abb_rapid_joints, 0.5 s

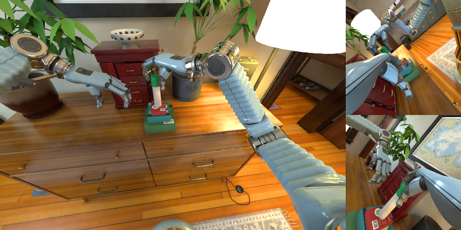R joints 50 35 -12 119 55 -72 11, 548 -1 225, 24 25 -94, 65 68 34, 51, tips 16 56 128, 25 123 128, 6 123 128, -12 122 123, -28 125 107. L joints 65 66 -41 80 125 -83 -64, 519 176 158, 0 1 -100, 2 100 1, 84, tips 16 -39 127, 25 -139 127, 6 -139 127, -11 -140 122, -27 -143 106. Torso joints 395. Camera 127 -10 447, 72 -9 -69, -13 -99 0
T_ROB_R: MoveAbsJ [49.6,35.0,-12.4,119.3,54.6,-72.2,11.0], vmax, fine, tool0;
T_ROB_R: g_MoveTo 50.7;
T_ROB_R: Set_thumb [15.8,55.5,127.7];
T_ROB_R: Set_index [25.0,122.8,127.7];
T_ROB_R: Set_middle [6.5,122.7,127.6];
T_ROB_R: Set_ring [-11.6,121.6,122.7];
T_ROB_R: Set_little [-28.0,124.9,106.6];
T_ROB_L: MoveAbsJ [65.2,66.4,-40.7,80.0,125.2,-83.3,-63.7], vmax, fine, tool0;
T_ROB_L: g_MoveTo 84.0;
T_ROB_L: Set_thumb [16.2,-38.8,127.3];
T_ROB_L: Set_index [24.7,-139.4,127.2];
T_ROB_L: Set_middle [6.4,-139.3,127.3];
T_ROB_L: Set_ring [-11.3,-139.9,122.3];
T_ROB_L: Set_little [-27.4,-142.9,106.3];
Set_torso [394.7];

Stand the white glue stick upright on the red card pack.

T_ROB_R: MoveAbsJ [55.4,37.0,-8.4,119.9,59.4,-78.3,13.9], vmax, fine, tool0;
T_ROB_R: Set_thumb [15.8,54.9,127.5];
T_ROB_R: Set_index [25.0,122.4,127.8];
T_ROB_R: Set_middle [6.4,123.3,127.6];
T_ROB_R: Set_ring [-11.5,122.9,122.5];
T_ROB_R: Set_little [-28.0,125.5,106.5];
T_ROB_L: MoveAbsJ [65.1,66.4,-40.7,80.1,125.2,-83.2,-63.7], vmax, fine, tool0;
T_ROB_L: g_MoveTo 83.9;
T_ROB_L: Set_thumb [16.3,-38.4,127.6];
T_ROB_L: Set_index [24.6,-139.9,127.2];
T_ROB_L: Set_middle [6.3,-139.1,127.3];
T_ROB_L: Set_ring [-11.3,-140.0,122.2];
T_ROB_L: Set_little [-27.3,-142.1,106.2];
Set_torso [395.6];
